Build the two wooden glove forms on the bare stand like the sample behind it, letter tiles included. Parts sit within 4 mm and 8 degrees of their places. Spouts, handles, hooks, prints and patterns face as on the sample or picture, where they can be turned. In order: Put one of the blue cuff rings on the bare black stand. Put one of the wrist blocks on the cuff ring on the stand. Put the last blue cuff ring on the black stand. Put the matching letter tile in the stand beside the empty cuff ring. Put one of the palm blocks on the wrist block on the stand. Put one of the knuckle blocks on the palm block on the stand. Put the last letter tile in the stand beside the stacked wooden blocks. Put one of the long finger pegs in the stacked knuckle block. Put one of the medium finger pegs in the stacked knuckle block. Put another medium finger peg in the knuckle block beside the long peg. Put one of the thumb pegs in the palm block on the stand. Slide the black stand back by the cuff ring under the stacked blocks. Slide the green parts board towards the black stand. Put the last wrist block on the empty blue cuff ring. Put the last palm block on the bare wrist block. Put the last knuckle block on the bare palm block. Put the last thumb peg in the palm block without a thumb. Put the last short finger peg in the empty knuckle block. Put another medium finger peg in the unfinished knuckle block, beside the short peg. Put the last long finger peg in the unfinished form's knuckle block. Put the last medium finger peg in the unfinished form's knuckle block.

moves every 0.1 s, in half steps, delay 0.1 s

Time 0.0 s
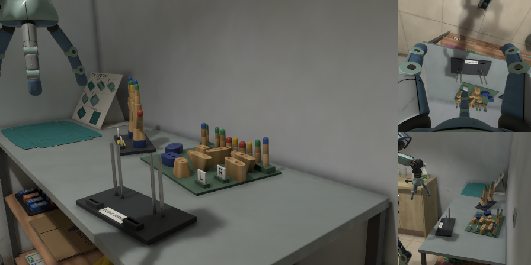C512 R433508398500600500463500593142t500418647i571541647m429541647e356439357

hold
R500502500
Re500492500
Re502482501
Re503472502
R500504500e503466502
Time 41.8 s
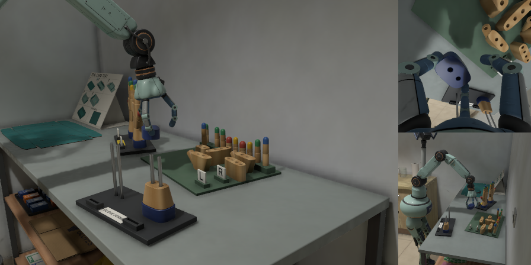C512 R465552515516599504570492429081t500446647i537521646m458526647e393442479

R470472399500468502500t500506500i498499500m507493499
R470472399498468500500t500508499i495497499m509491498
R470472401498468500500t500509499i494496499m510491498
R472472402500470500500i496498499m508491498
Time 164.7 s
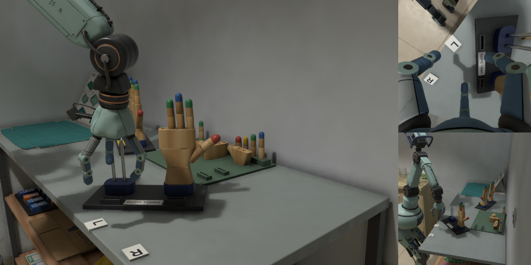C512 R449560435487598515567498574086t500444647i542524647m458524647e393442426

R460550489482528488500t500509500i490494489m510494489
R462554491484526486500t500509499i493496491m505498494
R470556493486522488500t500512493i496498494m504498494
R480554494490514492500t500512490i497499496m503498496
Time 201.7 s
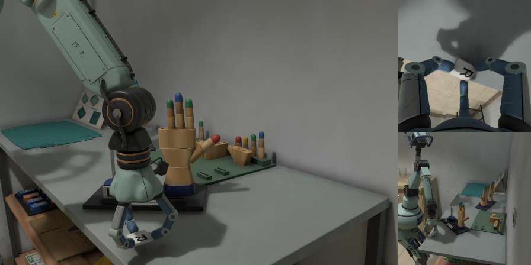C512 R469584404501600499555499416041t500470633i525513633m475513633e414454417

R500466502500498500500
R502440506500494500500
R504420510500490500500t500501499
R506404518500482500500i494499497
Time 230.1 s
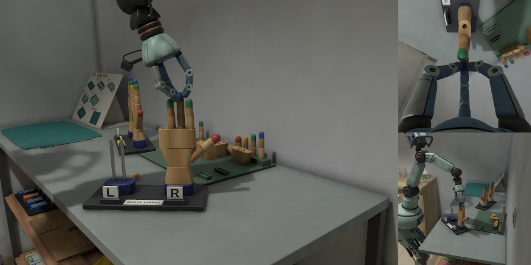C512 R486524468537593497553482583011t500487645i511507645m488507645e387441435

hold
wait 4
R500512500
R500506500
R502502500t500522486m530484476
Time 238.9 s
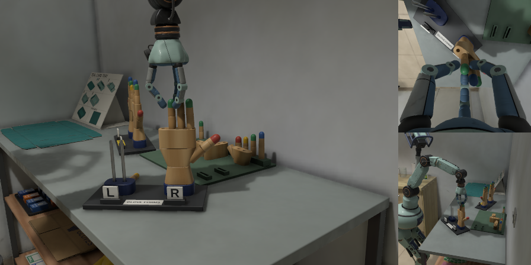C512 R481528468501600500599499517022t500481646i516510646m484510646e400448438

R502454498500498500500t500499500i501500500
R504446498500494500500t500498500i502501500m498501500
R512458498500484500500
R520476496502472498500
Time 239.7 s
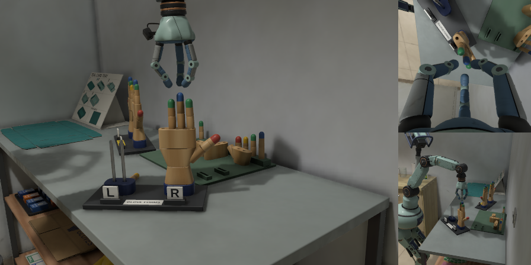C512 R486515466502600503591497541028t500478646i519511647m481511646e403449437

R522506496502470496500
R520508496502474496500
R512514498502484498500
R504516500
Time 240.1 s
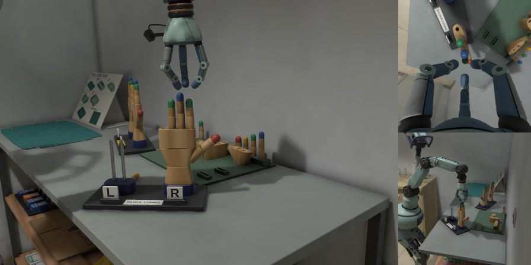C512 R491516465504600505579494561028t500478646i519511647m481511646e406451436

R500510500500498500500
hold
hold
hold
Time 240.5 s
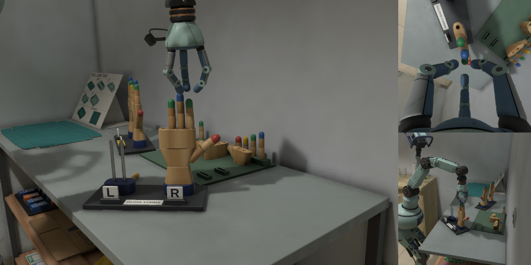C512 R492519465504600505577494563028t500478646i519511647m481511646e406452436

hold
R500512502
R502526502
R502534502500498498500
R500534502
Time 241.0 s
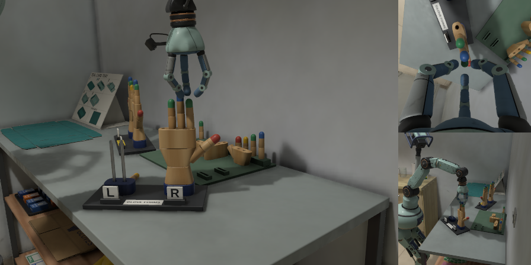C512 R492522465504600505577494563028t500478646i519511647m481511646e407452437

R500526502
R502520502500500498500
hold
R500504500
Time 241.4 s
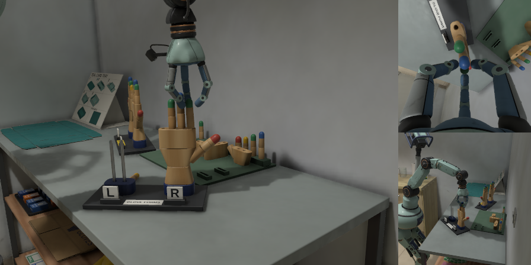C512 R492527466505600505577493564028t500478646i519511647m481511646e407452437

hold
Rt500504500i496497500m503498500
hold
Rt500504500
Rt500504500i495498500m503498500
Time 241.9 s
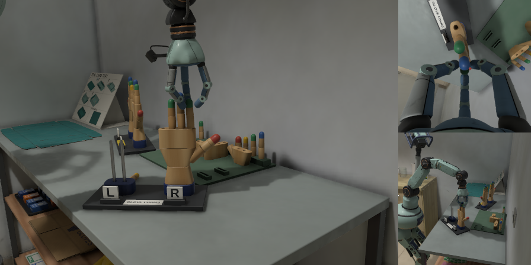C512 R492528466505600505577493564023t500481646i517509647m483510646e407452437

Rt500504500i496498500m503498500
Rt500504500i495498500m503498500
Rt500499500i500500499m504498500
R500500500i500500499m504498500
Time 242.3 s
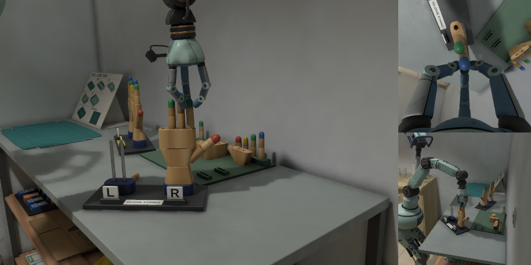C512 R492528466505600505577493564015t500484647i513508647m486508646e407452437

Rt500503499i496497498m502499499
Rt500507497i491495496m505497496
Rt500509497i488493495m507496495
Ri489494495m508495496
Ri490494495m508496496
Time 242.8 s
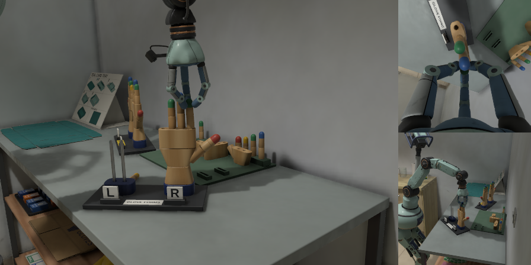C512 R492528466505600505577493564014t500485646i513507647m487507646e407452437

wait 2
R502500502496500504500t500512494i484491491m514493492
R504502504492500506500t500519490i476486484m522488486
R506504506492500506500t500520489i475485482m523487484
R504506506494500506500t500521488i473484481m525487483
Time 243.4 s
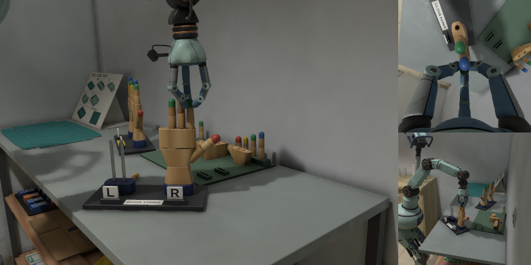C512 R493528466502600501577497564012t500486646i512507647m488507646e409454438

R502512502t500523486i471483477m527485480
R502516500t500526483i468481473m530484476
R502520500t500526483i467481472m531483475
R502522500
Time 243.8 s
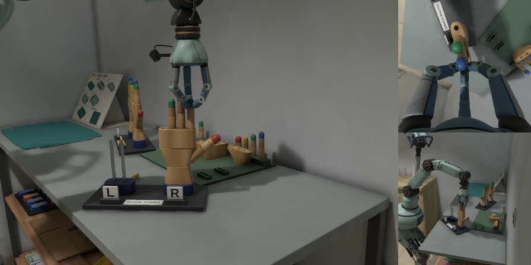C512 R493528467500600500577500564011t500487646i511507646m488507645e411456439

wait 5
R500514500
R500508500
R502504500
R500498500t500520489i474484481m524486483
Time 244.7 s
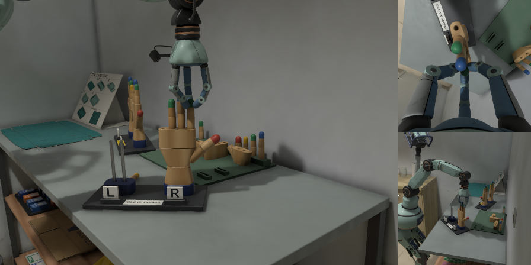C512 R493528467500600500577500564011t500487645i511508646m488507645e411456439

R500498498t500507497i490494495m509495496
Rt500499500i501500500m499501500
Rt500497500i502502500m498502500
Rt500496499i503502499m497502499
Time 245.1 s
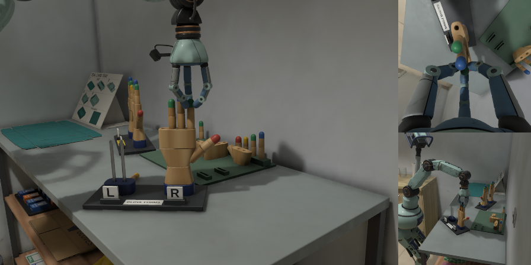C512 R493528467500600500577500564013t500486646i512508647m487507646e411456439

hold
Rm498501500
Ri502501500
R500498500t500499501i503501501m499501501
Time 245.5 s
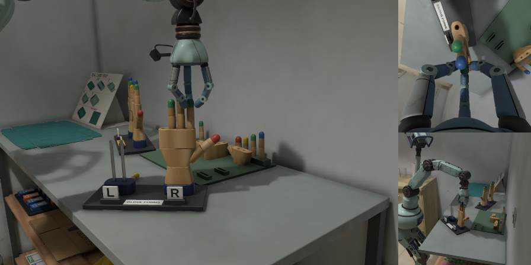C512 R493528467500600500577500564020t500482645i515510646m484509645e411456439

R500482500t500498501m499501501
R500466502m498501501
R498450506496502500500i501500500
R496444512490506500500t500504501i496497500m503498501
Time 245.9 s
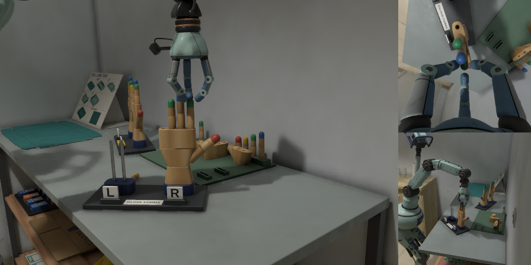C512 R493523467500600499577500564024t500480646i517511647m483510646e411456439

R492460524480510500500
R489484534472516500500t500505500m504498500
R487500540466518501500t500506500i495497500m505497500
R487510540466518501500t500506500i495497500m505497500
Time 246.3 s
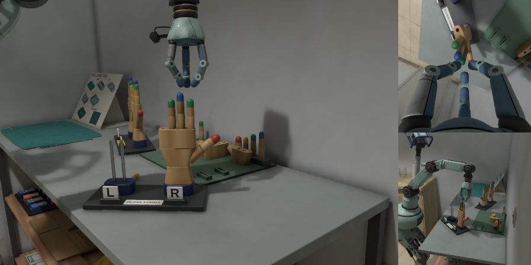C512 R491516472499599483583510556016t500485647i514508647m486508647e412459445

R487530540466518499500t500505500i495497500m505497500
R489554536468516497500t500506500i495497500m506497500
R490582528474512496500t500506500i495497500m506497500
R492602522482508498500t500506500i495497500m506497500
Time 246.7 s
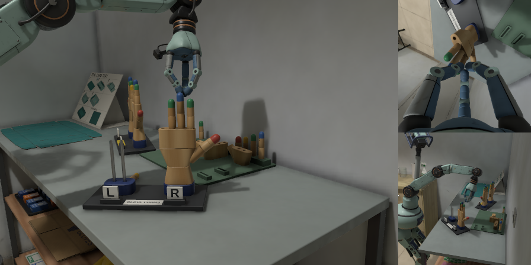C512 R488522479497593462588520542004t500490647i509505647m491505647e417471457

R496610512490504498500t500505498i494496497m506496497
R498614506494502498500t500506497i493496496m507495496
R498610502i494496497m506496497
R500612500t500506497i493496496m507496496
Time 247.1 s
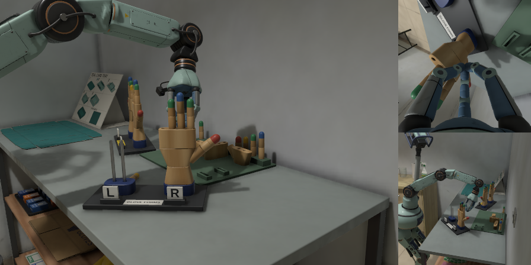C512 R487548482496588453590523536000t500493647i507504647m494504648e419478462

R500612500
R500606500i493496496
R500594498
R500574496
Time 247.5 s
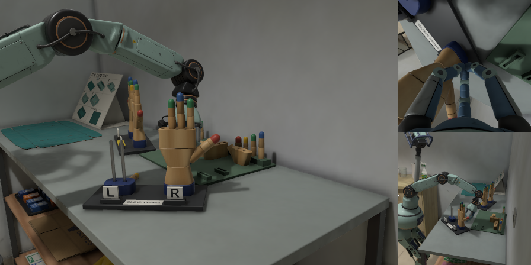C512 R487570482496588453590523536000t500493647i506504648m494504648e422485465

R500548492
R500524490t500505497
R500508492
hold
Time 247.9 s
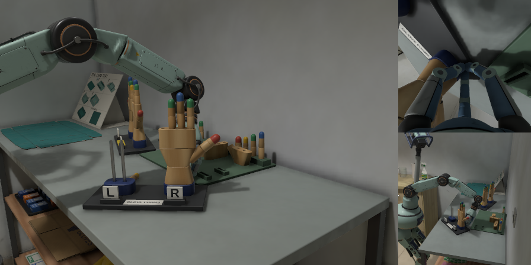C512 R487581480497588453590523536000t500493647i506504648m494504648e424490465

hold
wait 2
R500500496m506497496
R498500490
R500500486500502500500i494497497
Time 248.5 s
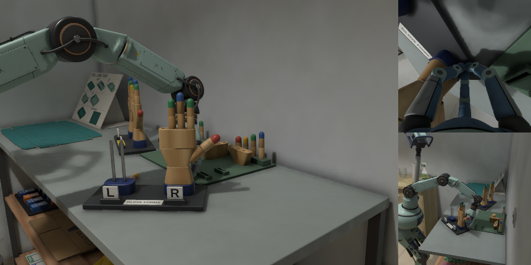C512 R487581480497588453590523536000t500493647i506504648m494504648e424489465

R500500484500504500500
R502500482500508500500t500504498
R504500478500510500500t500504498
R505500468500512500500t500513492i482489487m518489487
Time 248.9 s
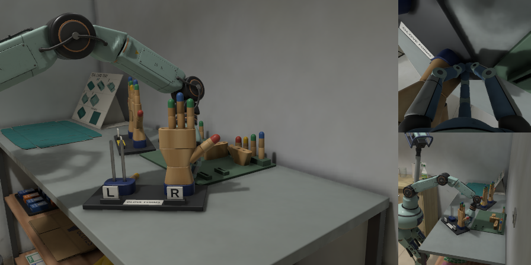C512 R487581477495589454591522534000t500494646i506505648m494505647e424488463

R507500460498512500500t500522485i470482474m529482475
R507500454498512502500t500526481i465478466m533478467
R505500450498512502500
R505502448496512500500t500523483m532476468
